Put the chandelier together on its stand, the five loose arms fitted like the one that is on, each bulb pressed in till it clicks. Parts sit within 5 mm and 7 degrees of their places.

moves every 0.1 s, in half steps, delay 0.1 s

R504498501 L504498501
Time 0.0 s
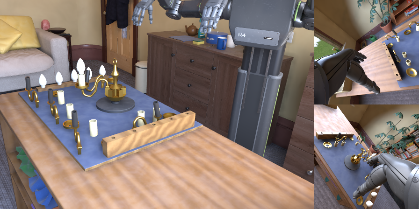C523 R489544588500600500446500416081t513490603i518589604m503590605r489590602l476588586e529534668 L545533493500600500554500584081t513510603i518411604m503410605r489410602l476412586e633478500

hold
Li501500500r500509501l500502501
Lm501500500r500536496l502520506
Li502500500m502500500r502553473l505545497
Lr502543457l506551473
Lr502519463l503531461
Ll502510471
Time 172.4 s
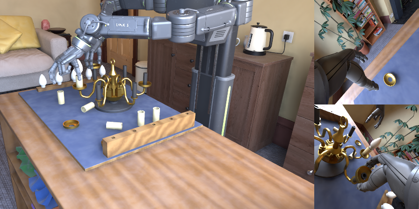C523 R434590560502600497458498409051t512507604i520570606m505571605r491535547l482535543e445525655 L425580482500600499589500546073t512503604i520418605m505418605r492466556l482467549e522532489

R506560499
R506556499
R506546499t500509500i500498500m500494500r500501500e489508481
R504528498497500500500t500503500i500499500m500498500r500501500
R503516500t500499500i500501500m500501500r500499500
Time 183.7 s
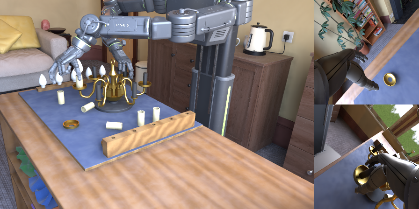C523 R467601569498600497571499429067t513499604i520579606m505579605r491534553l482533549e444530653 L425580482500600499589500546073t512503604i520418605m505418605r492466556l482467549e522532489

R497408500500502500500
R476406499500514500500
R450414496501528498500r500500501
R427430496501540498500
R417444496501546498500
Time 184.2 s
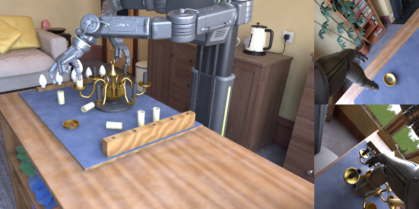C523 R462585569499600497564499423073t513496604i520582605m505582605r491534555l482533550e447526658 L425580482500600499589500546073t512503604i520418605m505418605r492466556l482467549e522532489

R411452496501548498500
R410456495500548500500
R410456495500550500500
R410456495500550500500
R410456495500550500500
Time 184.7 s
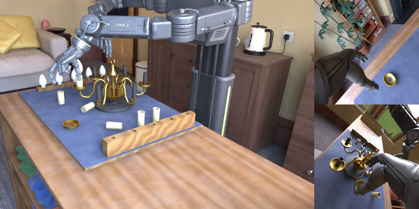C523 R446576568499600498539499408073t513496604i520582605m505582605r491534556l482533550e449523661 L425580482500600499589500546073t512503604i520418605m505418605r492466556l482467549e522532489

R411456496500548500500
R411456496500548500500
R410456495500548500500
R410456495500550500500
R410458495500550500500
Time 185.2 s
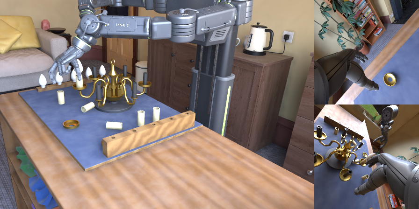C523 R427568567500600499506499400073t513496604i520582605m505582605r491534556l482533550e449522660 L425580482500600499589500546073t512503604i520418605m505418605r492466556l482467549e522532489

R410456495500550500500
R411456496502550501500
R414458496502548501500
R420460495502544501500e479488468 Le496502505
R432466495502538501500
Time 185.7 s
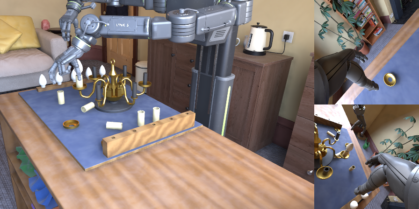C523 R407559566500600500470500405073t513496604i520582605m505582605r491534556l482533550e446522656 L425580482500600499589500546073t512503604i520418605m505418605r492466556l482467549e522532489

R448474498502528501500
R470484499502518501500
hold
hold
hold
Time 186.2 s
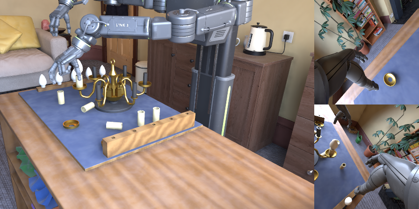C523 R398555566500600500455500411073t513496604i520582605m505582605r491534556l482533550e443520652 L425580482500600499589500546073t512503604i520418605m505418605r492466556l482467549e522532489

hold
hold
R503506500e500508497 L504506501e499504502
R503520500e500522497 L504520501e499518502
R503536500e500540497 L503536500e498538503
R503554500e500556497 L503552500e498556503
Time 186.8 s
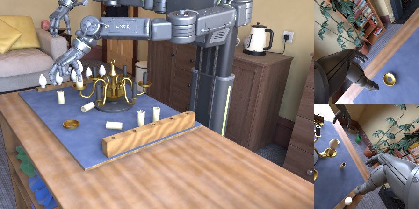C523 R398557566500600500455500411073t513496604i520582605m505582605r491534556l482533550e443521652 L425582482500600499589500546073t512503604i520418605m505418605r492466556l482467549e522533489

R503566500e498566499 L503568500e496566505
R503574500e498568499 L504576501e498572506
R503568500e498564499 L504570501e498568506
R504560501e498560499 L504560501e498562503
R504558501e498560499 L503558500e498560503
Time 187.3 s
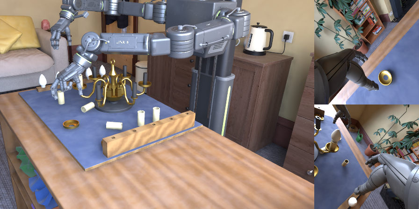C523 R398571566500600500455500411073t513496604i520582605m505582605r491534556l482533550e443533652 L425595482500600500589500546073t512503604i520418605m505418605r492466556l482467549e522545489

R504558501e498560499 L503558500e498562503
R503560500e498562496 L503558500e498562503
R503552500e498560496 L503552500e499558502
R503538500e498552496 L504538501e499546502
hold
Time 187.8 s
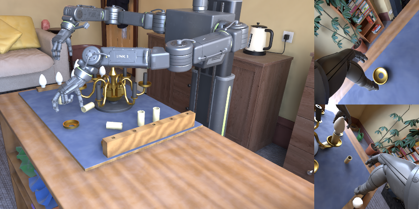C523 R398582566500600500455500411073t513496604i520582605m505582605r491534556l482533550e443545652 L425607482500600499589500546073t512503604i520418605m505418605r492466556l482467549e522557489

hold
hold
hold
hold
L503514500502500501500
L503528500
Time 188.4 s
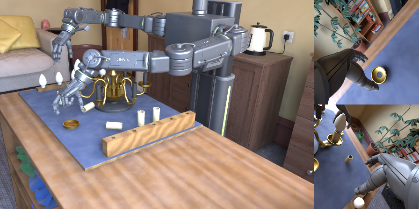C523 R398584566500600500455500411073t513496604i520582605m505582605r491534556l482533550e443549652 L425609482500600499589500546073t512503604i520418605m505418605r492466556l482467549e522560488

L504536501
L504536501
L504524501
hold
hold
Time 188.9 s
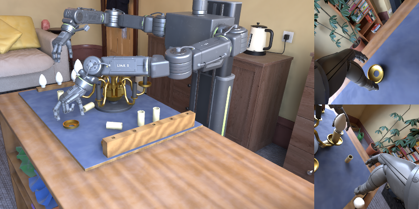C523 R398584566500600500455500411073t513496604i520582605m505582605r491534556l482533550e443549652 L426615482500600500589500546073t512503604i520418605m505418605r492466556l482467549e522563489

hold
hold
L503518500
L503534500t501497500i500504500m500503500l500501501
L503546500t501495500i500506500m500505500
L504544501t500495500i500506500m500505500
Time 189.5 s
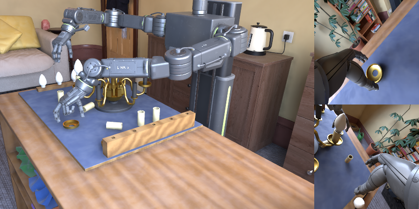C523 R398584566500600500455500411073t513496604i520582605m505582605r491534556l482533550e443549652 L425617482500600500589500546071t512503604i520419605m505419605r492466556l482467550e522565490

L504532501t500495500i500506500m500505500
Lt500495500i500506500m500505500
Lt500495500i500506500m500505500
Lt500495500i500506500m500505500
Lt500501500i500501500m500505500
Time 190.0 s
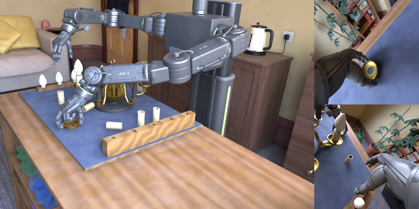C523 R398584566500600500455500411073t513496604i520582605m505582605r491534556l482533550e443549652 L426623482500600500589500546055t513495604i520429605m505427605r492466556l482468550e522568491

Lm500505500
Lt500496500i500502500m500501500
Lt500490500i500504500m500501500r500500499l501499499
Lt501485499i499506500m500503499r500500497l501500498
Lm500505499l501500498
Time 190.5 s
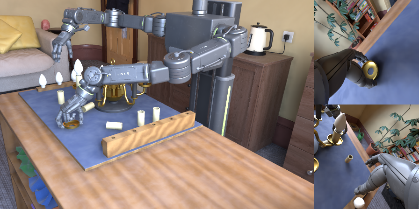C523 R398584566500600500455500411073t513496604i520582605m505582605r491534556l482533550e443549652 L426623482500600500589500546052t512495604i520430605m505430605r492466555l482467550e522568491

Lt501486499i499508499m500506499l501500498
Lr500500498l501500498
L504498501t500487499r500500498
Lr500500498l500500498
hold
Lr500500498l500500498
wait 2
L504480501r500499498l500499499
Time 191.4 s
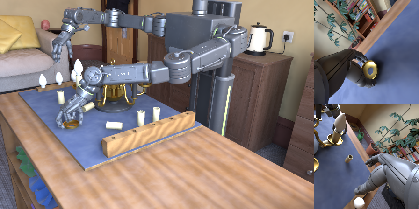C523 R398584566500600500455500411073t513496604i520582605m505582605r491534556l482533550e443549652 L426624482500600500589500546051t512493604i520430605m505430605r492466550l482467545e522568491

L510462500
L533442506
L563432511e554470431
L592426516502502501500e579466412
L611426521e589464412
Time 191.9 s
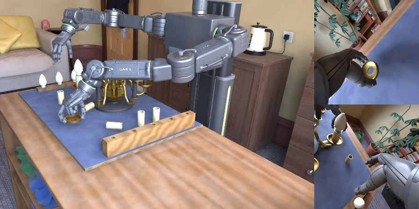C523 R398584566500600500455500411073t513496604i520582605m505582605r491534556l482533550e443549652 L429616483500600500589500546051t512493604i520430605m505430605r492466548l482466544e526565485

L621428524
R503498500 L625428525503502500500
L625428525e590464441
L624428526501504498500e590438446
Re498500496 L623428531e585414457
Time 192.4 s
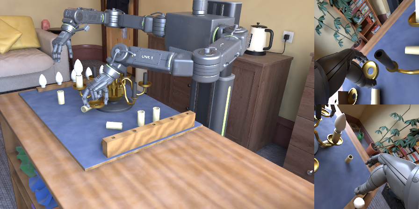C523 R398584566500600500455500411073t513496604i520582605m505582605r491534556l482533550e443549652 L449604487498600500589501545051t512493604i520430605m505430605r492466548l482466544e544559470

L620428541501504498500t502487500m500506499r500499499l500499499e577392469
L611428556e564382484
L601432572e547380499
L585442587e524388511
L570456593501502498500e506392525
